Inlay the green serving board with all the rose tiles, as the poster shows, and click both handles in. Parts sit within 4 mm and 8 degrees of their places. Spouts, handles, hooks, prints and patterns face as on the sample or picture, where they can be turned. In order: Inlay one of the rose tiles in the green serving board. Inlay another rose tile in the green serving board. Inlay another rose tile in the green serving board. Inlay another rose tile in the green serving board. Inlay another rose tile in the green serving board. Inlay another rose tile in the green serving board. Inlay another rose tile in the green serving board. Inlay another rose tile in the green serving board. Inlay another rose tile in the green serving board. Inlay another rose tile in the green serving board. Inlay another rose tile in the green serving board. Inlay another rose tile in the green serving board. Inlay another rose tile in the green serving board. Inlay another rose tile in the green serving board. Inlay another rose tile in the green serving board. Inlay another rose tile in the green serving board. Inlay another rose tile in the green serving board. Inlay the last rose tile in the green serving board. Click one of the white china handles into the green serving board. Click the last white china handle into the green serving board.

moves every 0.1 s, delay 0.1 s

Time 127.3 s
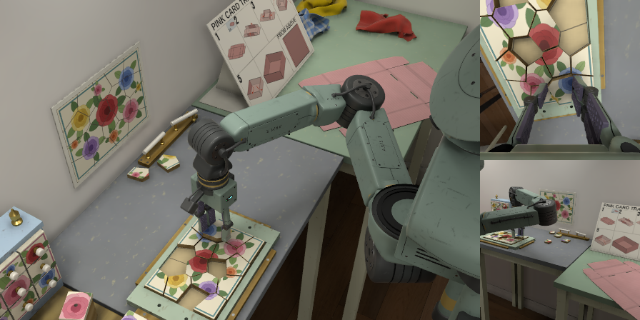C543 R485732447500600500425500566043e563681492

R500505500
R500504500
R500503500
hold
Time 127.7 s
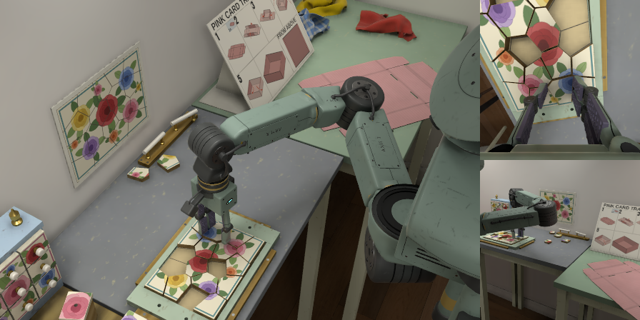C543 R485734447500600500425500566043e563682492

hold
hold
R500500500500500500510
R500500500500500500509
hold
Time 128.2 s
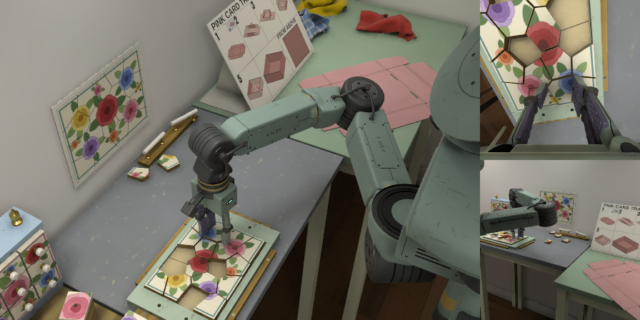C543 R485734447500600500425500566047e563682492

hold
R500498500
R500494500
R500490502
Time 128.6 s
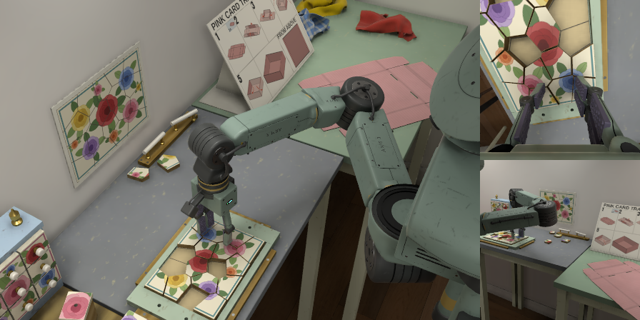C543 R485733447500600500425500566053e563682492

R500488505500501500500
R499489514500504500500
R499493527500507500500
R498497543500511500500
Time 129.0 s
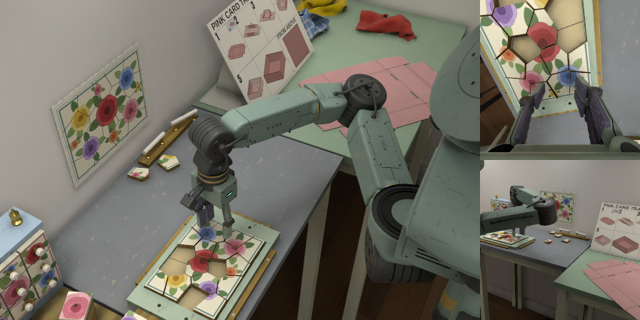C543 R485729451500600500428500569053e565680492

R498500555500515500500
R497504563501518500500
R497507565501519500500e514509502
R497509561501517500500
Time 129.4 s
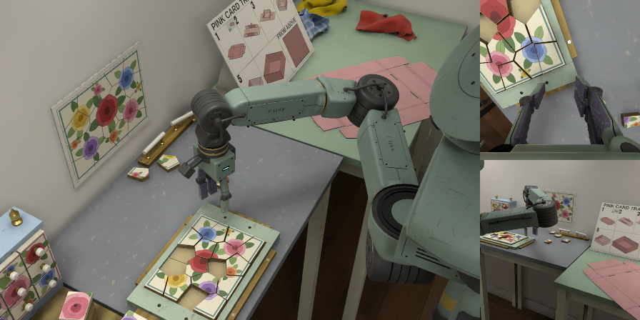C543 R484729474500600500444500583053e572682492

R498510551501514500500
R498509537501509500500
R499506520501505501500
R499503508501502501500
